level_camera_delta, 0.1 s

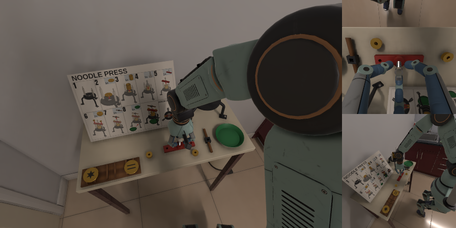R 36 597 332, 0 100 0, -96 0 28, 30, tips 0 -23 146, 20 12 147, -19 12 146. Base. Camera 653, 0 78 62, 100 0 0

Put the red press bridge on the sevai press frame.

R500502500500500500501t500500500i500500500m500500500
